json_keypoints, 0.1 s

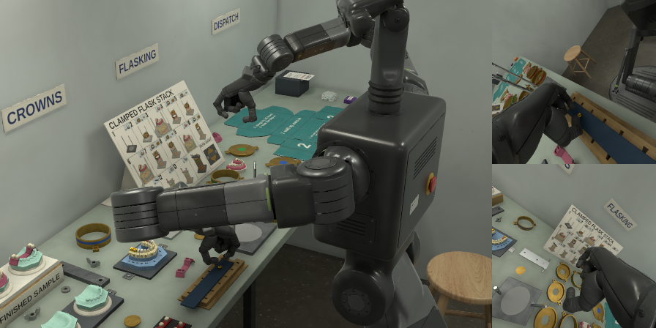R 454 -209 301, 0 0 -100, 100 0 0, 28, tips 16 17 107, 16 77 108, 6 43 74, -10 40 66, -21 39 60. L 354 31 38, 0 0 -100, 40 92 0, 5, tips 18 -32 107, 18 -62 107, 7 -43 74, -10 -40 66, -21 -39 59. Base. Camera -383 1159 944, 46 -78 -43, -86 -51 0
{"right": {"points": [453.8, -209.5, 421.2, 429.6, -209.4, 301.2, 477.5, -209.5, 301.1], "thumb": [16.0, 17.2, 106.7], "index": [16.2, 76.8, 107.6], "middle": [6.4, 43.4, 74.0], "ring": [-9.7, 40.4, 65.7], "little": [-21.3, 39.2, 59.6]}, "left": {"points": [353.8, 31.1, 157.6, 359.2, 42.9, 37.6, 349.1, 19.7, 37.5], "thumb": [17.8, -32.3, 106.6], "index": [18.0, -62.0, 107.5], "middle": [6.6, -43.2, 73.7], "ring": [-9.8, -40.5, 65.8], "little": [-21.1, -39.1, 59.4]}, "base": [0.0, 0.0, 0.000]}

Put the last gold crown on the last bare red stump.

{"right": {"points": [454.0, -209.4, 421.1, 429.8, -209.3, 301.1, 477.7, -209.3, 301.0], "thumb": [16.1, 17.3, 106.8], "index": [15.9, 77.3, 107.7], "middle": [6.4, 43.8, 73.7], "ring": [-9.8, 40.6, 65.2], "little": [-21.1, 39.2, 59.7]}, "left": {"points": [354.1, 31.7, 145.1, 359.3, 42.9, 25.1, 348.7, 20.2, 25.1], "thumb": [17.9, -32.1, 106.6], "index": [18.0, -62.0, 107.4], "middle": [6.6, -43.2, 73.8], "ring": [-9.8, -40.4, 65.8], "little": [-20.8, -39.1, 59.5]}, "base": [0.0, -0.1, 0.000]}
